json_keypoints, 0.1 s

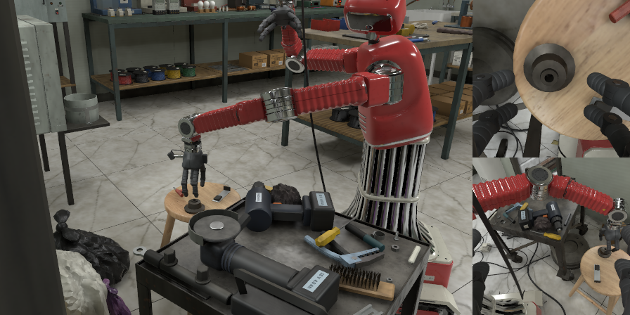R 465 -33 1041, 0 89 -45, 99 -5 -12, 126, tips 18 -74 147, 18 74 147, -18 74 147, -18 -74 147. L 715 300 532, -1 0 -100, 0 -100 0, 65, tips 18 40 142, 18 -42 144, -18 -42 144, -18 42 144. Camera 329 1660 1236, 16 -91 -38, -98 -18 1
{"right": {"points": [465.6, -139.8, 1094.7, 392.7, -28.6, 1049.3, 537.6, -36.5, 1032.3], "thumb": [18.4, -73.8, 146.7], "index": [18.4, 73.6, 146.7], "middle": [-18.4, 73.6, 146.7], "ring": [-18.4, -73.6, 146.7]}, "left": {"points": [715.8, 300.1, 651.8, 714.9, 256.9, 532.0, 714.5, 342.2, 531.6], "thumb": [18.4, 39.6, 141.7], "index": [18.4, -41.7, 144.3], "middle": [-18.4, -41.7, 144.3], "ring": [-18.4, 41.7, 144.3]}}

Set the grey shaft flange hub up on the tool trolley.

{"right": {"points": [465.3, -139.6, 1094.9, 392.3, -28.5, 1049.6, 537.2, -36.2, 1032.6]}, "left": {"points": [715.5, 299.9, 648.1, 715.6, 259.5, 528.2, 715.3, 339.7, 528.0], "thumb": [18.4, 36.6, 140.7], "index": [18.4, -37.7, 144.3], "middle": [-18.4, -37.7, 144.3], "ring": [-18.4, 37.7, 144.3]}}
